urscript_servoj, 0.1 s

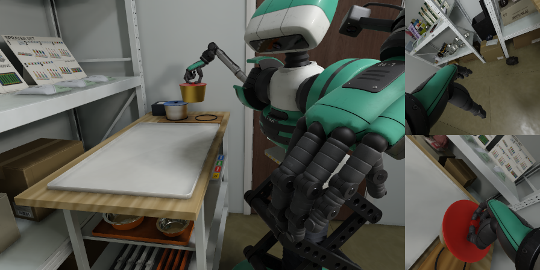R joints 131 123 -71 80 87 -94 -32, 182 -736 231, 10 -2 -99, 96 -26 10, 6, tips 15 32 107, 18 61 110, 7 45 63, -10 43 56, -22 42 51. L joints -16 70 74 120 87 -103 11, 350 458 269, 0 0 -100, -100 0 0, 96, tips 15 12 123, 21 -106 124, 4 -106 125, -13 -107 122, -28 -104 102. Torso joints 210. Base. Camera 528 629 414, -26 -91 -32, -96 29 -4
servoj([2.2801, 2.1506, -1.2467, 1.3943, 1.5122, -1.6328, -0.5518]) # right
rq_move(239) # right
set_thumb([0.015, 0.032, 0.107]) # right
set_index([0.018, 0.061, 0.110]) # right
set_middle([0.007, 0.045, 0.063]) # right
set_ring([-0.010, 0.043, 0.056]) # right
set_little([-0.022, 0.042, 0.051]) # right
servoj([-0.2818, 1.2156, 1.2859, 2.0960, 1.5140, -1.7943, 0.1867]) # left
rq_move(0) # left
set_thumb([0.015, 0.012, 0.123]) # left
set_index([0.021, -0.106, 0.124]) # left
set_middle([0.004, -0.106, 0.125]) # left
set_ring([-0.013, -0.107, 0.122]) # left
set_little([-0.028, -0.104, 0.102]) # left
set_torso([0.210])
set_base([0.000, 0.000, 0.0000])

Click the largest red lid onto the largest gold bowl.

servoj([2.2490, 2.1365, -1.1572, 1.2483, 1.4864, -1.6802, -0.6712]) # right
rq_move(255) # right
set_thumb([0.019, 0.053, 0.093]) # right
set_index([0.023, 0.039, 0.093]) # right
set_ring([-0.010, 0.044, 0.055]) # right
set_little([-0.021, 0.041, 0.051]) # right
servoj([-0.2806, 1.2148, 1.2881, 2.0937, 1.5146, -1.7961, 0.1840]) # left
set_base([0.000, 0.000, 0.0001])
